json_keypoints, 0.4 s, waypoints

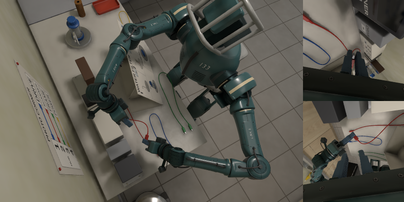R 519 86 292, -26 45 -86, -4 -89 -45, 27. L 477 177 121, 26 -64 -72, 64 -44 62, 9. Base. Camera 603 289 1134, -24 -25 -94, -84 53 7
{"right": {"points": [549.4, 32.1, 394.8, 519.5, 106.8, 302.6, 517.5, 64.5, 281.2]}, "left": {"points": [445.2, 253.9, 207.7, 485.9, 170.8, 129.9, 467.4, 183.5, 112.0]}, "base": [0.0, 0.0, 0.000]}

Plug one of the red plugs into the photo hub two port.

{"right": {"points": [521.5, 40.0, 352.5, 486.4, 114.1, 261.7, 502.0, 76.5, 237.3]}, "left": {"points": [455.8, 237.0, 243.6, 495.7, 136.9, 189.8, 489.1, 145.4, 172.9]}, "base": [-0.1, 0.0, 0.000]}
